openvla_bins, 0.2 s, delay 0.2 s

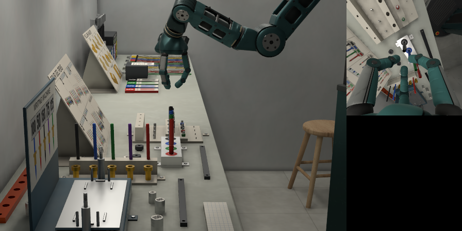R -7 -100 1776, -1 97 25, 53 22 -82, 23, tips 0 -20 152, 17 10 152, -17 10 153. Base. Camera 564, 1 -97 -25

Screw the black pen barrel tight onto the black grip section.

128 136 130 128 102 121 39 128 128 128 128 128 128 128 128 128 128 128 128
